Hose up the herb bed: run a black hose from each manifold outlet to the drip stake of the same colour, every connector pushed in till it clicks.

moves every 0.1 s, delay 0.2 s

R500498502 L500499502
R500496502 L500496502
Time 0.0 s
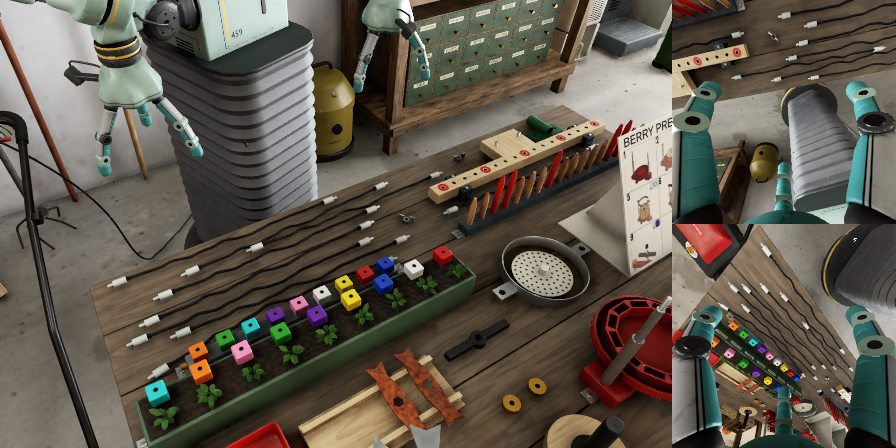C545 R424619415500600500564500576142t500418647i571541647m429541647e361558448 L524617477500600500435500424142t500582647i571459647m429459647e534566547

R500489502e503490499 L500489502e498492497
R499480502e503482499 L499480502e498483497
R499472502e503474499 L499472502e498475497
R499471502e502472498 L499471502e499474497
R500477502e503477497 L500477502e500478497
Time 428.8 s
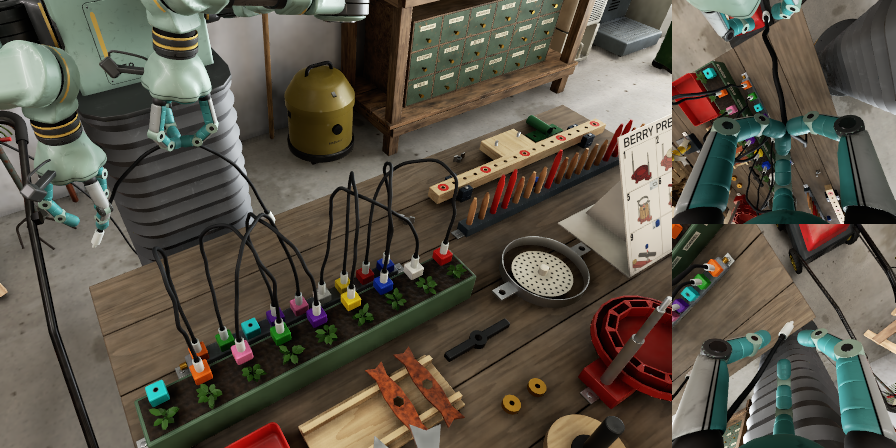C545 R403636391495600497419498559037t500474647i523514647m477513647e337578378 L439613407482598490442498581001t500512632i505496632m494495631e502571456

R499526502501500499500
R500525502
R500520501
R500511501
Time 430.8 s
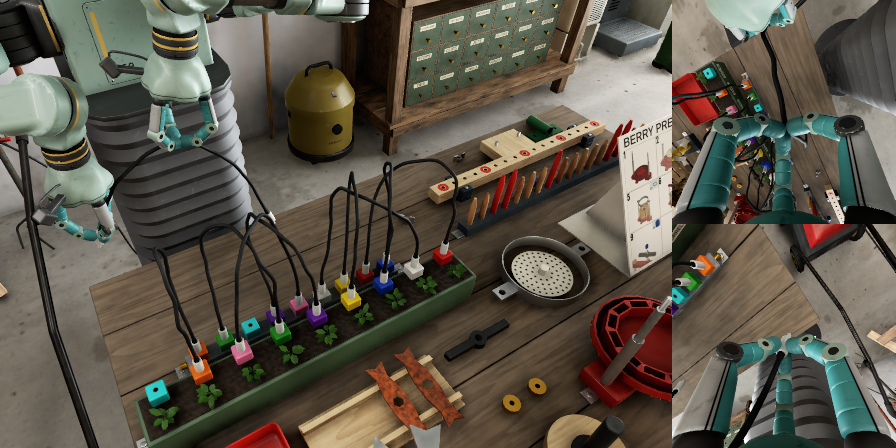C545 R402646391496600498419498559008t500488644i509505644m489507644e336585377 L439613407483598490442498581001t500512632i505496632m494495631e502571456

hold
hold
R504500493501500498500 L499500496500497502500
R507502483503499495500 L497502489500494504500e497512494
R513504467504499491500 L494504478500489508500e495520490
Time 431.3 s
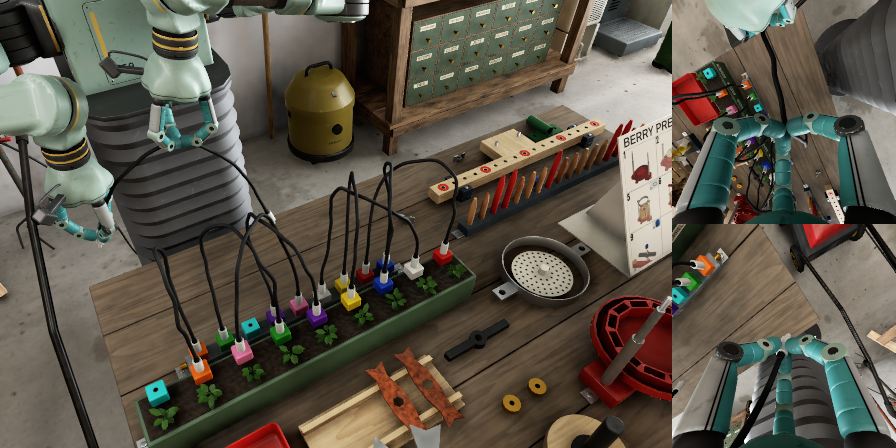C545 R402646391496600498419498559007t500488644i509505643m489507644e336585377 L439613406482598490441498581001t500512632i505496632m494495631e502571456

R517506455506499488500 L491507470500485510500
R521507447506499485500 L489508464499482512500
R522508443506498484500 L488509463499480513500
R522508443506498484500 L489509463499480513500
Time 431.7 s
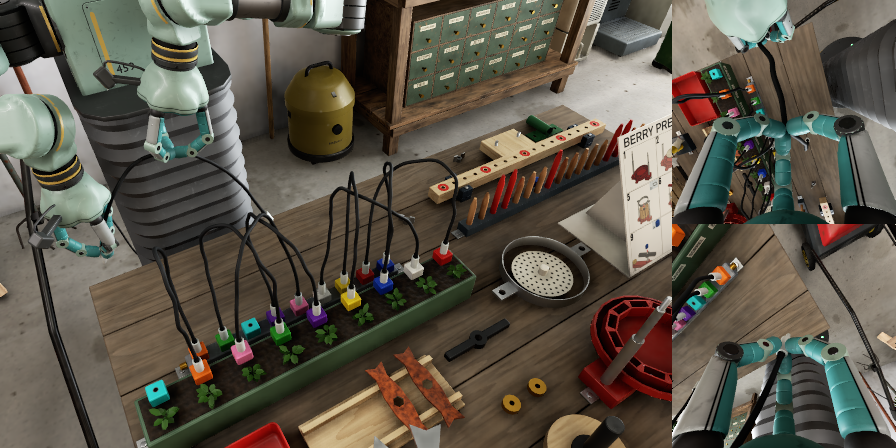C545 R407647381505600503419502558007t500488644i509505643m489507644e334587377 L437614400476596488433493574001t500512632i505496632m494495631e501575454

R523507443506498484500 L490508463500480513500
R525508445505499487500 L490509467501480512500
R529508446503499489500 L492510471502480511500
R532508449 L493510477504480509500
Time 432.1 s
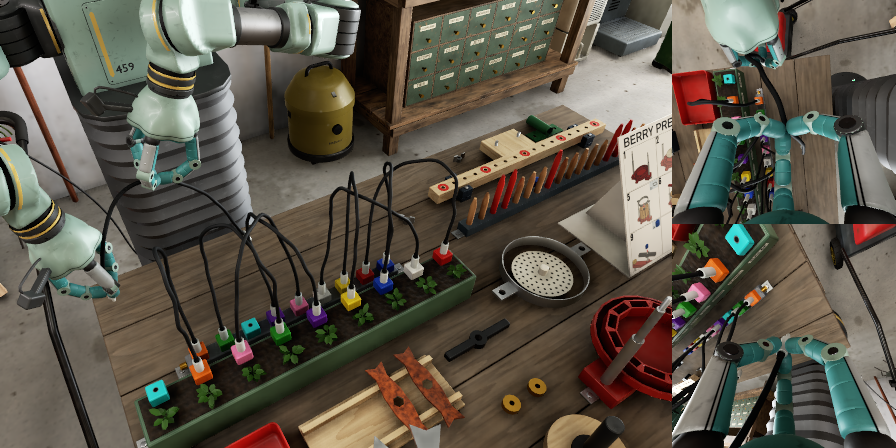C545 R415651361523597512419512557007t500488644i509505643m489507644e335594377 L433618386465592481419481556001t500512632i505496632m494495631e496584449

R536508451m529480473 L495510482506480507500
R536509455500500499500 L495511485507480506500
R533512459 L496511487507480506500
R524517471 L496511487507480506500
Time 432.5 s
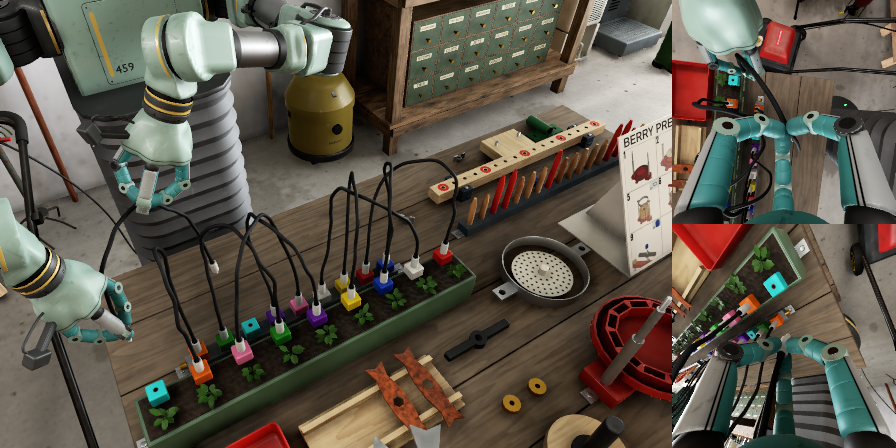C545 R426654345528595514419516557007t500488644i508505643m489507644e350596376 L430621378462590478411471536001t500512632i505496632m494495631e493589446

R514522482499501500500 L496511487507480506500
R506522493 L495511487508481506500
R502519498t500525483i471483474m531482474 L495511487508481506500e484514491
R500513501 L495511487508481506500
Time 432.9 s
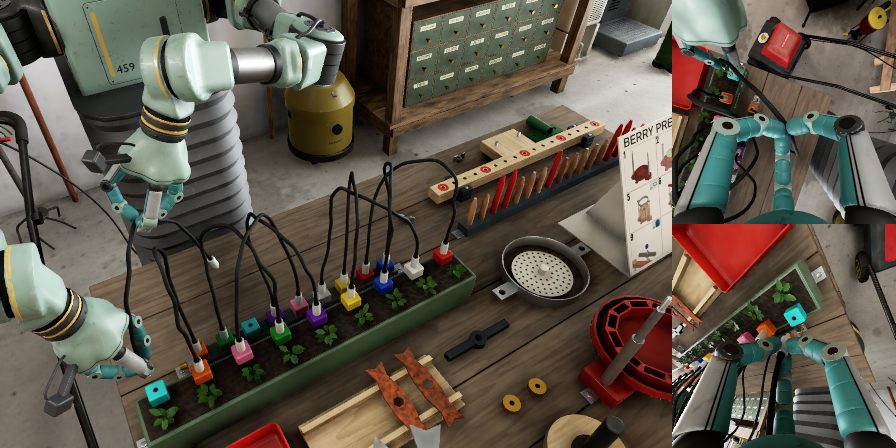C545 R432660337528595514419516557007t500488644i508505643m489507644e363599377 L429625374461589477408463514001t500512632i505496632m494495631e489593444

R500507502 L496511487507480506500
L497509489506483505500
L498507491505486504500
Lm506506494
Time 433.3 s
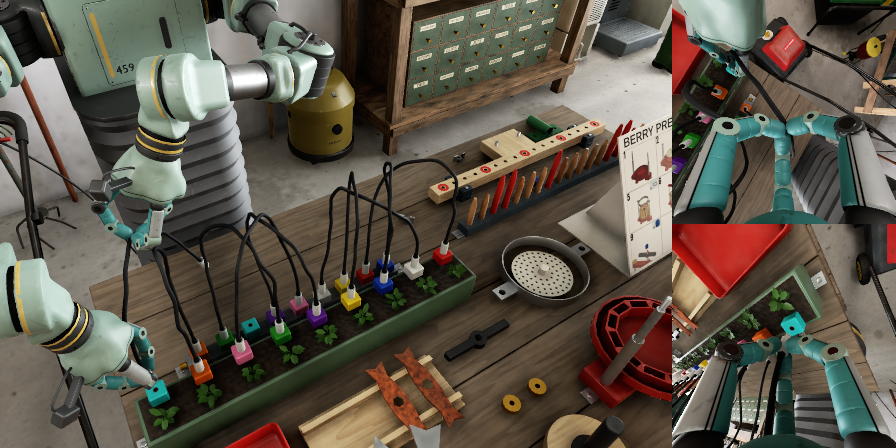C545 R432664336528595513420516557007t500488644i509505643m489507644e364601377 L428629369460589477410457492001t500512632i505496632m494495631e485596442

hold
hold
hold
hold
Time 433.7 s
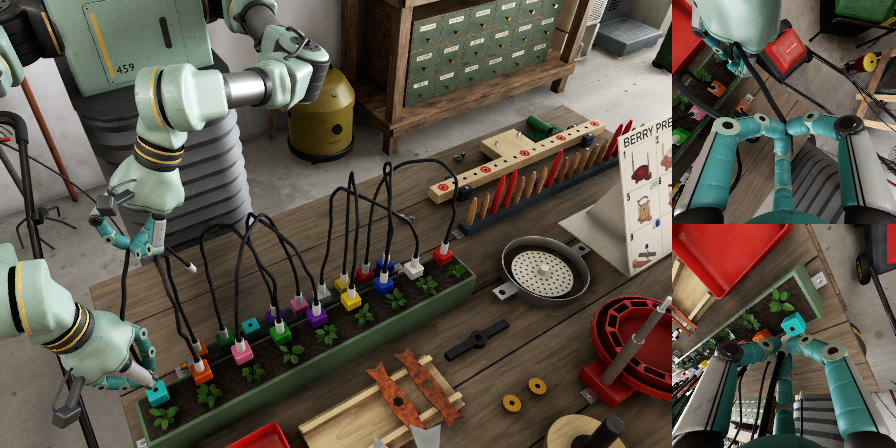C545 R432664336528595513420516557007t500488644i509505643m489507644e364602377 L427630367460588476412456484001t500512632i505496632m494495631e484597441

hold
hold
R500498503
hold
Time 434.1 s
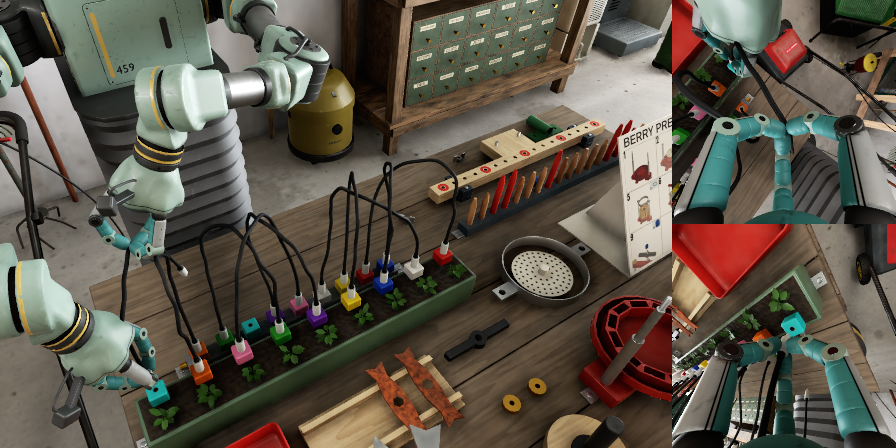C545 R432664336528595513420516557007t500488644i509505643m489507644e364602377 L427631367460588476412456484001t500512632i505496632m494495631e484597441

hold
R499498503
hold
hold
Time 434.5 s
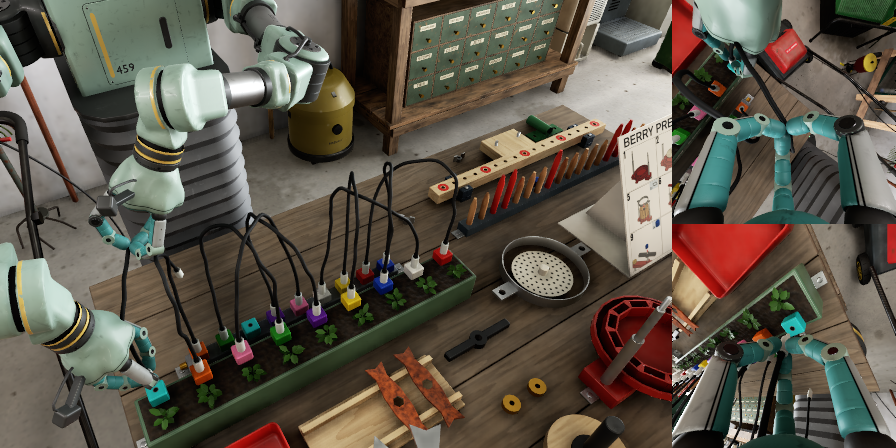C545 R432664336528595513420516557007t500488644i509505643m489507644e363601377 L427631367460588476412456484001t500512632i505496632m494495631e484597441

hold
hold
hold
hold
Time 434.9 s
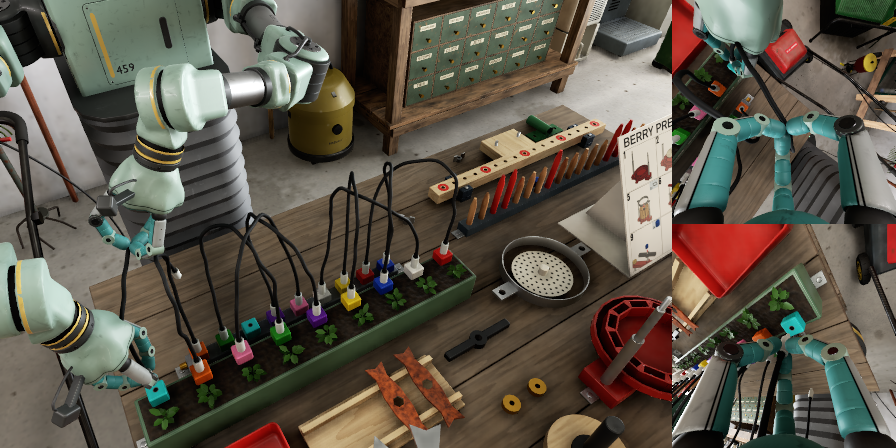C545 R432664336528595513420516557007t500488644i509505643m489507644e363601377 L427630367460588476412456484001t500512632i505496632m494495631e484597441

hold
hold
R500500502499500501500
R500501502499500503500
R500503502498500504500
